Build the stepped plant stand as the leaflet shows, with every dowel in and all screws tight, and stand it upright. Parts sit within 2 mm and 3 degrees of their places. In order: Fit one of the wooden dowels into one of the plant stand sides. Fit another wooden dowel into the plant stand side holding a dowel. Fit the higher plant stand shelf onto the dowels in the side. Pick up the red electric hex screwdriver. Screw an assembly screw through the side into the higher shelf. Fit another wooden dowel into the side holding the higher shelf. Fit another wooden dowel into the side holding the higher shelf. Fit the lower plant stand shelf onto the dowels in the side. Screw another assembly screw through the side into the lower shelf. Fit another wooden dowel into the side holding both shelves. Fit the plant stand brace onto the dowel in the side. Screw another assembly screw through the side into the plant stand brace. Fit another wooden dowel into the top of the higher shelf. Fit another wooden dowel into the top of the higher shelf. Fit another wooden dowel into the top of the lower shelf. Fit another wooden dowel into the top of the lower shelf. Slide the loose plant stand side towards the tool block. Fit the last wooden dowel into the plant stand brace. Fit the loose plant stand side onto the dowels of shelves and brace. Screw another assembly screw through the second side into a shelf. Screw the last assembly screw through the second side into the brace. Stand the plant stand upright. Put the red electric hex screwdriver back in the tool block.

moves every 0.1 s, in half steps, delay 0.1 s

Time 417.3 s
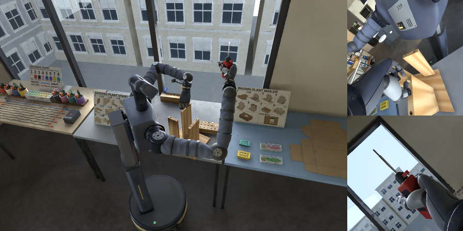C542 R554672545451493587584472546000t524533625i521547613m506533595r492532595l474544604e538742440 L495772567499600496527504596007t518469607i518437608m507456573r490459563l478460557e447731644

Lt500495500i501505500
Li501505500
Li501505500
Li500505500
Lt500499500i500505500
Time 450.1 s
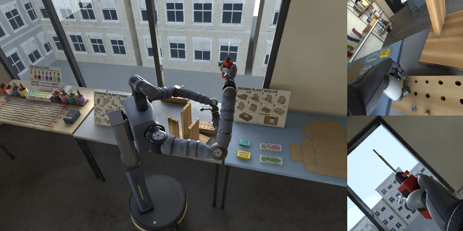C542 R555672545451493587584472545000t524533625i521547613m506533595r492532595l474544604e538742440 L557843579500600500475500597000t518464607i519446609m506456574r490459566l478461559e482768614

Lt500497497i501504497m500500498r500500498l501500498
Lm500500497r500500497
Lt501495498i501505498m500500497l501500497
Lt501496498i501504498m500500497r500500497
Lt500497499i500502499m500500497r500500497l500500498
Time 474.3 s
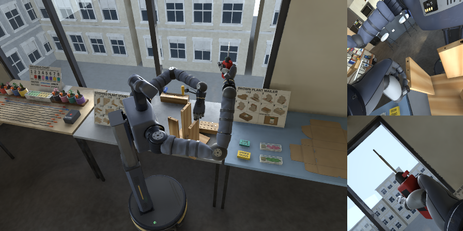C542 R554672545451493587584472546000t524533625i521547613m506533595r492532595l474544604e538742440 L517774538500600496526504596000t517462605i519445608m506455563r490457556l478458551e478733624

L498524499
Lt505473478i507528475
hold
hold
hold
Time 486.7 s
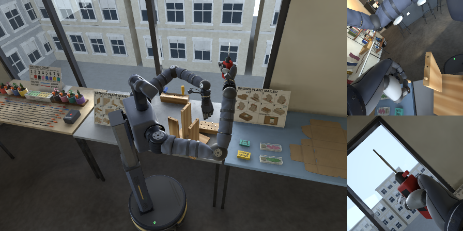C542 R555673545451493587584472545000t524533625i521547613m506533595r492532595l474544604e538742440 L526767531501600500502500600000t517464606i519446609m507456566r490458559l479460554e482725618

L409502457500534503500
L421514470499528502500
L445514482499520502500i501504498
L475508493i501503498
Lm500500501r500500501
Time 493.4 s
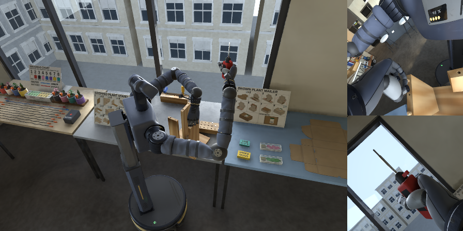C542 R554673545451493587584472545000t524533625i521547613m506533595r492532595l474544604e538742440 L507773523499600496527504596000t517461606i520450606m506456568r490459561l479460555e483730618

L499524502t506470476i507525478m500500497r500499498l500499498
L499528502t506471477i506525478r500499497
L499530502m500500497l500499498
L499534502m500499497r500499498l500499498
L499536502r500499498
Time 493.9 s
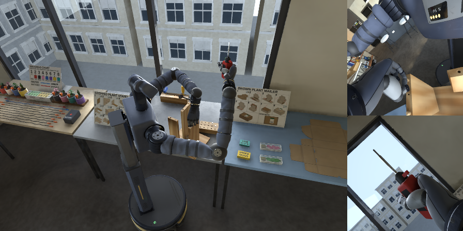C542 R554673545451493587584472546000t524533625i521547613m506533595r492532595l474544604e538742440 L507774523499600495527505596000t517459604i520450606m506456565r490458558l478459553e483731618

L499538502
L499542502i506525479
L499544502
L503500500500500500500t505473479
L503498500502500501500l500500499
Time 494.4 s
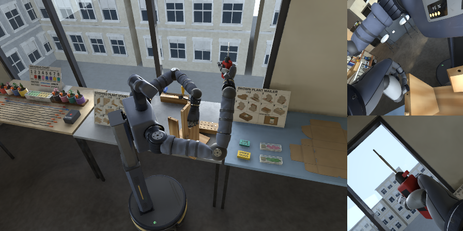C542 R554673545451493587584472546000t524533625i521547613m506533595r492532595l474544604e538742440 L507776523499600495527505596000t517459604i520449605m506455563r490457556l478458551e483732619

L501502498
Lt506474477i507526477
hold
hold
R500500500 Ll501500500
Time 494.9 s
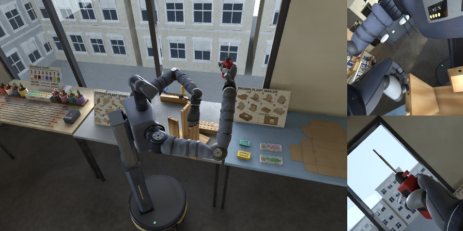C542 R554673545451493587584472545000t524533625i521547613m506533595r492532595l474544604e538742440 L507775523499600496526505596000t517457605i519448607m506455563r490457556l478458551e483732618

L497494500t506475478i507525478
L497472500t504485487i504515488m500500502r500501502l501500501
L497450500t501502497i500497498m500501508r500502506l501502506
L497438500t500514501i498485501m500501510r500502505l501503507
L498438499t500515502i498484502r500502507l501502507
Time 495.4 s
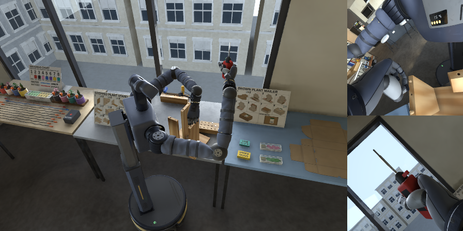C542 R555673545451493587584472545000t524533625i521547613m506533595r492532595l474544604e538742440 L507766523499600496527505596000t518460604i519445605m506456570r490459561l479460555e482727618

L500442500502502501500t500512503m500500505r500501505l500501504
L500454500t500505501m500500502
L500474500500500500500t500501500i500499500l500500501
Li500501500
Lt500499500
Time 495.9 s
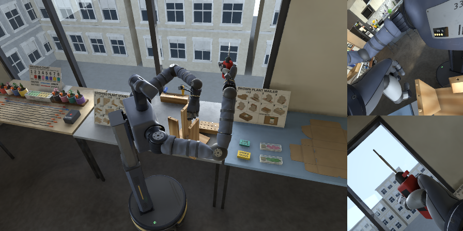C542 R555673545451493587584472546000t524533625i521547613m506533595r492532595l474544604e538742440 L507756523498600496527504596012t517472606i518433608m506456574r490460566l479461560e482722617

hold
Li500501500
hold
hold
Lt500499500i500501500
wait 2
L498502499
hold
B498500502
B492500507
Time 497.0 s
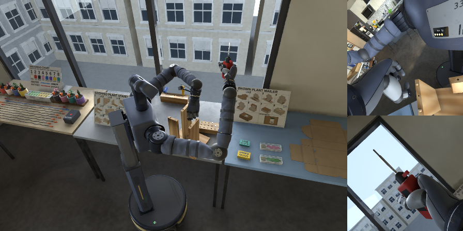C542 R555673545451493587584472546000t524533625i521547613m506533595r492532595l474544604e538742440 L507757523498600496527504596010t517471607i518435608m506456574r490460566l479461560e482723617

L497498500 B485500513
B478500520
B471499526
R489496501 B464499532
B458499536
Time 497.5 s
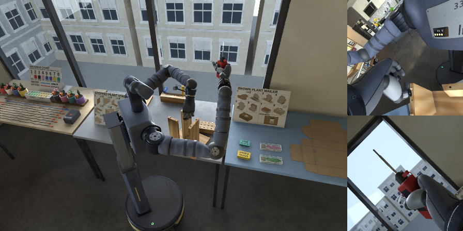C542 R545673549446493584582472550000t524533625i521547613m506533595r492532595l474544604e534742443 L498757524498600496522504598010t517471607i518435608m506456574r490460566l479461560e467723616

L494500500 B453498540
B448498546
B443497549
R494496500 L496498498 B438497553
B434497556
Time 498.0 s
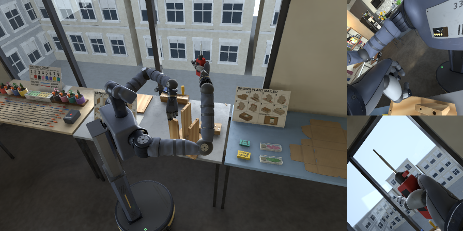C542 R512673557433493574573472563000t524533625i521547613m506533595r492532595l474544604e519742451 L470757525499600496506504600010t517471607i518435608m506456574r490460566l479461560e426723611

B432496558
B430496561
B428496562
B427496562
B427495563
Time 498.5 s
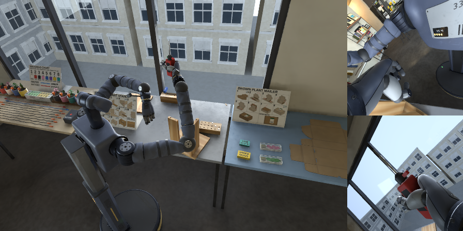C542 R461673559417493556555472579000t524533625i521547613m506533595r492532595l474544604e491742457 L428757517500600496481504598010t517471607i518435608m506456574r490460566l479461560e358723587

B428495562
B429496560
B431496557
B434496556
B437496554
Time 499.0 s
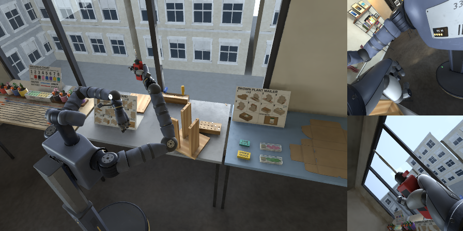C542 R413673549407493535535472589000t524533625i521547613m506533595r492532595l474544604e467742457 L391757501502600496459504591010t517471607i518435608m506456574r490460566l479461560e308723553

R502500500 B441497550
B446497545
B451497541
B457498536
R504500502 B463498530
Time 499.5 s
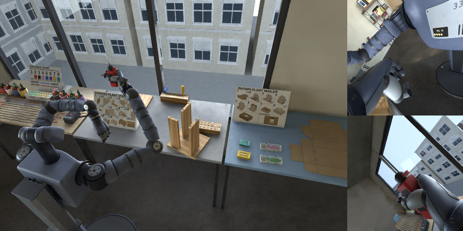C542 R379673533402493517519472594000t524533625i521547613m506533595r492532595l474544604e450742453 L366757482502600496443504582010t517471607i518435608m506456574r490460566l479461560e277723520

B469499525
B476499520
L502500502 B483499514
R504500502 L504500502 B490499509
hold
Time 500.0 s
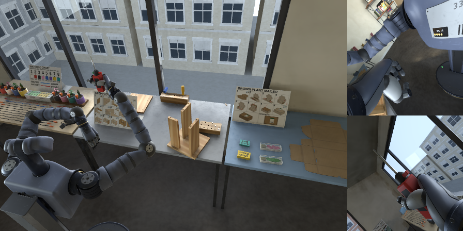C542 R365673524401493510511472595000t524533625i521547613m506533595r492532595l474544604e443742450 L356757472503600497437504577010t517471607i518435608m506456574r490460566l479461560e266723505

hold
hold
R500500500
hold
hold
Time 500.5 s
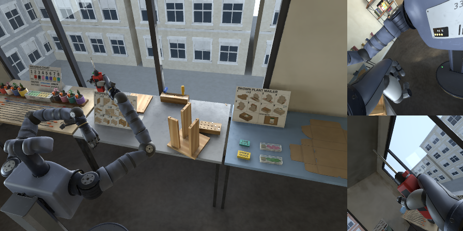C542 R366673524401493510511472595000t524533625i521547613m506533595r492532595l474544604e443742450 L357757472502600496437504577010t517471607i518435608m506456574r490460566l479461560e266722505

hold
hold
L484522525497498488500 B500500500
L466546550496496476500
L455562563494494468500
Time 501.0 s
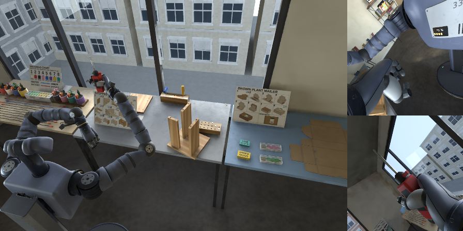C542 R366673524401492509511472595000t524533625i521547613m506533595r492532595l474544604e443742450 L355760475508600495436509576010t517471607i518435608m506456574r490460566l479461560e258729506

L453570567496494466500
L455580563498490466500
L462586557502488466500
L468588552506484468500
L470592550508480470500
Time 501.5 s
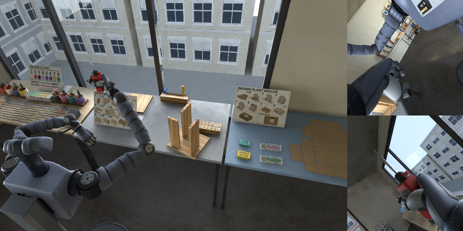C542 R366673524401493509511472595000t524533625i521547613m506533595r492532595l474544604e443742450 L345780492539592497436530571010t517471607i518435608m506456574r490460566l479461560e234753498

L473594546510478473500
L477596544514476475500
L483596543516474477500
L487598541517472481500
L489600539517470485500
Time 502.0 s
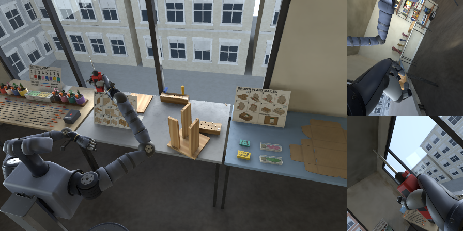C542 R365673524401493509511472595000t524533625i521547613m506533595r492532595l474544604e443742450 L339806506559579517430539560010t517471607i518435608m506456574r490460566l479461560e222770486

L492600535519470487500
L494600532519468491500
L494602528516468495500
L492602524516466499500
L493604516516466503500
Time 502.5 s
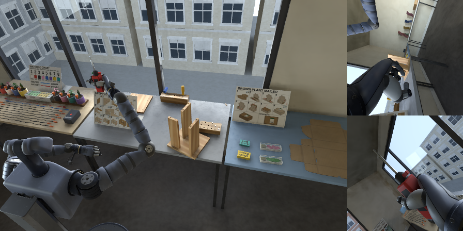C542 R365673524401493509511472595000t524533625i521547613m506533595r492532595l474544604e443742450 L337833516555570546418537544010t517471607i518435608m506456574r490460566l479461560e222786475

L491604509515466509500
L488606501513468513500
L484602495513470517500
L479600486511472521500
L475584486511478521500
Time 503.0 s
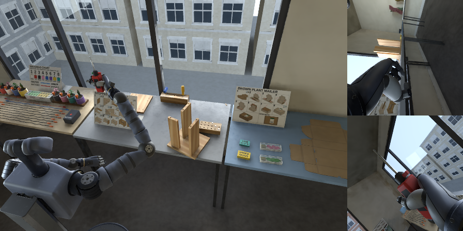C542 R365673524401493509511472595000t524533625i521547613m506533595r492532595l474544604e443742450 L332861518531567568405522521010t517471607i518435608m506456574r490460566l479461560e229793474

L479564484507484519500
L487534491503490512500
hold
hold
hold
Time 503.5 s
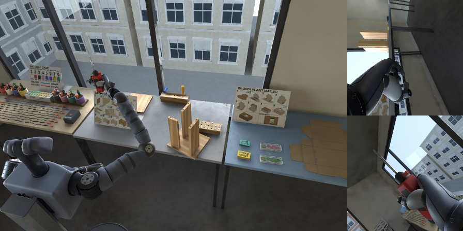C542 R366673524401493509511472595000t524533625i521547613m506533595r492532595l474544604e443742450 L328873516516567573401510512010t517471607i518435608m506456574r490460566l479461560e232796474

hold
hold
L502498498
hold
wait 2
L491498463
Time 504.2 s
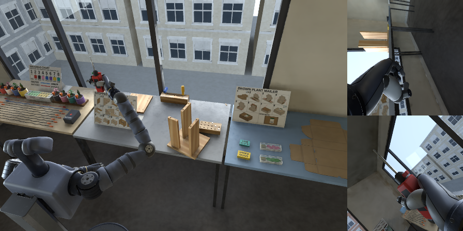C542 R366673524401493509511472595000t524533625i521547613m506533595r492532595l474544604e443742450 L328873516516567573401511512010t517471607i518435608m506456574r490460566l479461560e232796474

L481498428e473500478
L478500418e472502474
L483500431e478504474
L489502457
L497500486
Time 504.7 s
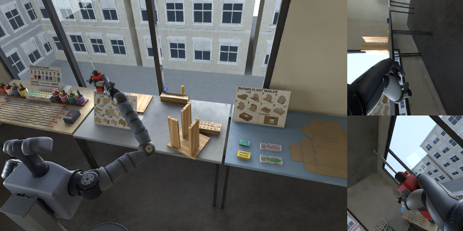C542 R365673524401493509511472595000t524533625i521547613m506533595r492532595l474544604e443742450 L324872499516567573401511512010t517471607i518435608m506456574r490460566l479461560e226796468

hold
hold
hold
hold
L498500498
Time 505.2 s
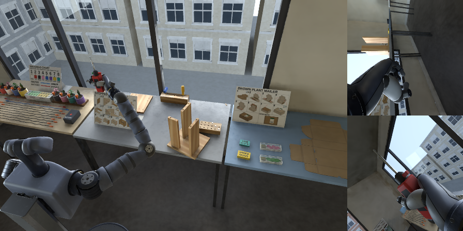C542 R366673524401493509511472595000t524533625i521547613m506533595r492532595l474544604e443742450 L324872499516567573401511512010t517471607i518435608m506456574r490460566l479461560e226796468

hold
hold
hold
R498494498 L500498500
R500484498e500486500 L500488500e500486500
R500472498e500472500 L500472500e500470500
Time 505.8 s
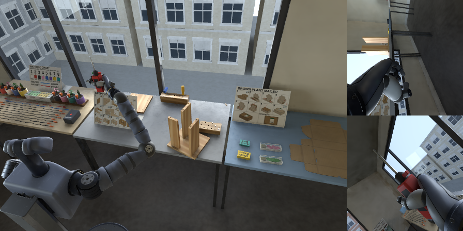C542 R366672524401493509511472595000t524533625i521547613m506533595r492532595l474544604e443741451 L324872499516567573401511512010t517471607i518435608m506456574r490460566l479461560e226795468

R498458498e500458500 L500458500e500458500
R498448498e498450502 L500448498e498452502
R498442498e498446504 L498442498e496450504
R498448498e498452502 L498450500e496454502
R500456500e500456500 L500460500e500458500
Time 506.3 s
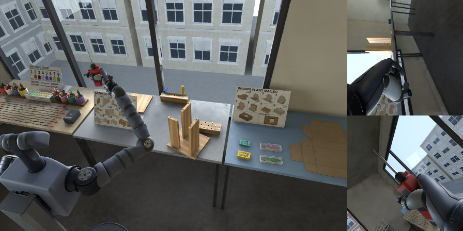C542 R366661524401493509511472595000t524533625i521547613m506533595r492532595l474544604e442731451 L324861498516567573401511512010t517471607i518435608m506456574r490460566l479461560e225785469

R500460500e502458498 L500462500e502460498
R500458498e500458498 L500458498e500458500
R500456498e500458500 L500456500e498458500
R500456498e500458500 L500458500e500460500
R498460498e500460500 L498462500e500460500
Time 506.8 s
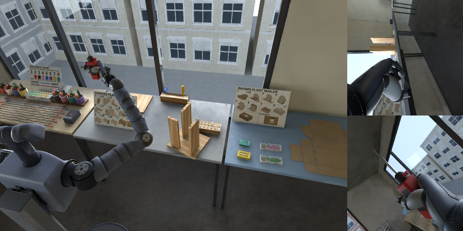C542 R366649524401493509511472595000t524533625i521547613m506533595r492532595l474544604e442717451 L324848499516567573401511512010t517471607i518435608m506456574r490460566l479461560e225772469

R498462498e502462498 L500464498e502462500
R500470500e502466496 L500470500e504466498
R500482498e502478496 L500484500e504478496
R500494498e502492498
hold
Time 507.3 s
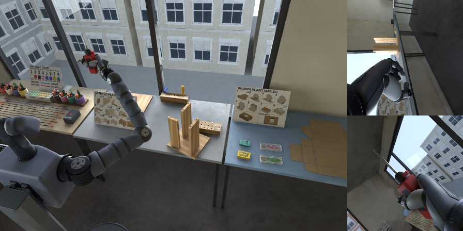C542 R366641524401493509511472595000t524533625i521547613m506533595r492532595l474544604e443711450 L324841499516567573401511512010t517471607i518435608m506456574r490460566l479461560e226765468

hold
hold
L500498498
B500500497
B500500491
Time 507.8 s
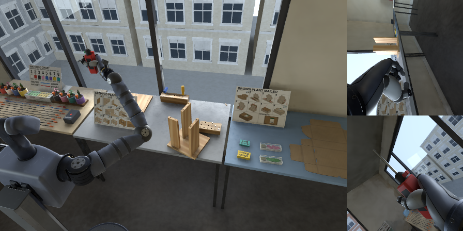C542 R366642524401493509511472595000t524533625i521547613m506533595r492532595l474544604e443711450 L324841499516567573401511512010t517471607i518435608m506456574r490460566l479461560e226765468

B500500488
B501500492
B504500495
B511500494
B520500490
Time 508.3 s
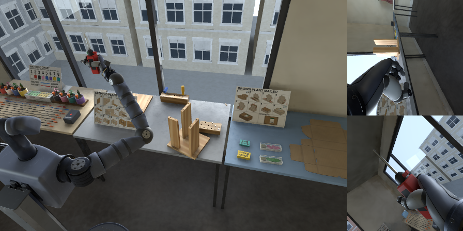C542 R370641523401493512514472595000t524533625i521547613m506533595r492532595l474544604e445711448 L327841499518567572402511515010t517471607i518435608m506456574r490460566l479461560e229765474

B528500486
B534499482
B541499477
B548499475
B554499472
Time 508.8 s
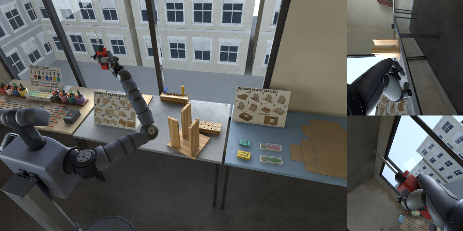C542 R384641537402493519521472594000t524533625i521547613m506533595r492532595l474544604e455711457 L340841516523567571403511522010t517471607i518435608m506456574r490460566l479461560e242765499

B558498467
R502500504 B563498464
B567498464
B569498462
L502500500 B570497460
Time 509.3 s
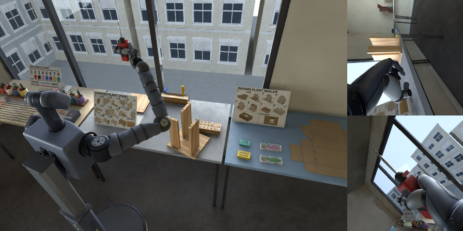C542 R413641559405493532532472590000t524533625i521547613m506533595r492532595l474544604e474711471 L366841544532567567407511534010t517471607i518435608m506456574r490460566l479461560e268765541

B572497460
B572497461
B571497461
B570497462
B567498464
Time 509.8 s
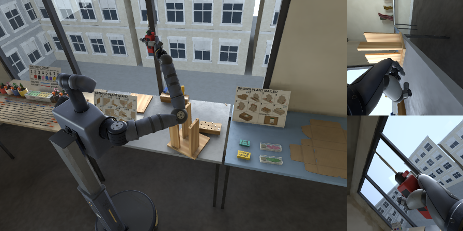C542 R450641580411493546546472584000t524533625i521547613m506533595r492532595l474544604e497711483 L402841572542567561413511548010t517471607i518435608m506456574r490460566l479461560e304765584

B563498466
B559498467
B555498469
B549498473
B543499477
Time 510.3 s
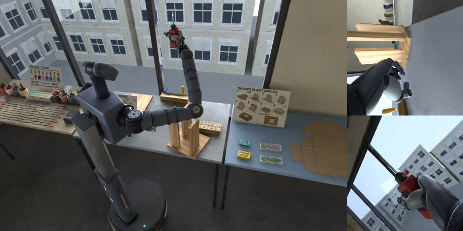C542 R483642593418493556556472578000t524533625i521547613m506533595r492532595l474544604e516711491 L434841591549567556420511558010t517471607i518435608m506456574r490460566l479461560e337765614

B536499481
B529499484
R491496496 B521499488
B514500494
hold
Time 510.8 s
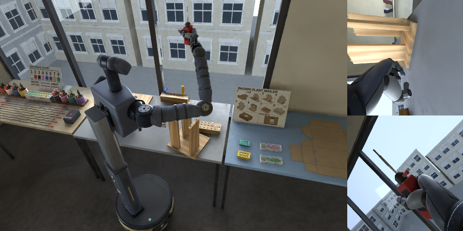C542 R501642598421493561561472574000t524533625i521547613m506533595r492532595l474544604e526711494 L452841599552567553423511563010t517471607i518435608m506456574r490460566l479461560e353765626

L495498498
hold
hold
hold
hold
